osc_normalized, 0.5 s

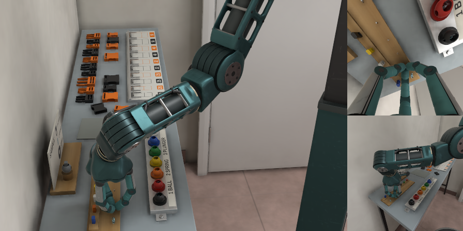R 299 385 30, 0 0 -100, -89 46 0, 2, tips 0 -8 152, 10 6 152, -7 4 152. Base. Camera -186 1033 738, 39 -77 -51, -89 -46 0

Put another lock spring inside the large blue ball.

[0.084, -0.488, 0.208, 0.000, 0.000, 0.000, 1.00, 0.000, 0.000, 0.000, 0.000, 0.000, 0.000, 0.000, 0.000, 0.000, 0.000, 0.000, 0.000]
